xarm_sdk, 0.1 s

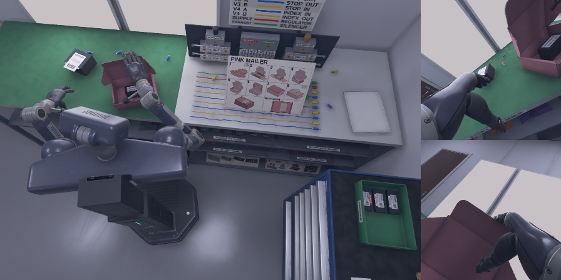R 561 -18 1076, 81 30 -50, 47 17 86, 96, tips 15 -12 123, 22 113 121, 4 106 125, -13 107 122, -28 105 102. L 446 311 990, 26 -6 -96, -94 20 -27, 96, tips 14 12 123, 21 -106 124, 4 -106 125, -12 -107 122, -28 -103 103. Base. Camera -324 -330 2140, 38 -3 -92, -12 -99 -1
right.set_servo_cartesian([560.5, -18.2, 1076.5, 120.3, -0.1, 110.4])
right.set_gripper_position(850)
right.move_thumb(14.7, -12.1, 122.6)
right.move_index(21.7, 112.7, 121.3)
right.move_middle(3.7, 105.8, 125.4)
right.move_ring(-12.6, 106.6, 121.9)
right.move_little(-28.2, 104.8, 101.6)
left.set_servo_cartesian([446.1, 310.9, 990.0, -164.5, -0.4, -101.9])
left.set_gripper_position(850)
left.move_thumb(14.5, 11.9, 123.1)
left.move_index(21.3, -106.1, 124.0)
left.move_middle(3.6, -106.0, 125.1)
left.move_ring(-12.4, -106.8, 121.6)
left.move_little(-27.7, -103.1, 102.9)
base.move(0.0, 0.0, 0.0)

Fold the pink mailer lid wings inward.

right.set_servo_cartesian([551.1, -22.5, 1046.8, 122.9, 0.0, 110.1])
right.move_thumb(14.7, -12.0, 122.7)
right.move_index(20.8, 99.9, 126.2)
right.move_middle(3.7, 106.0, 125.4)
right.move_ring(-12.5, 106.5, 121.9)
right.move_little(-28.1, 104.2, 102.3)
left.set_servo_cartesian([447.3, 310.7, 989.4, -164.6, -0.4, -101.9])
left.move_thumb(14.7, 11.5, 123.0)
left.move_index(21.1, -106.0, 124.3)
left.move_middle(3.7, -105.5, 125.5)
left.move_ring(-12.6, -106.9, 121.6)
left.move_little(-27.9, -104.2, 101.9)
base.move(0.1, 0.1, 0.0)
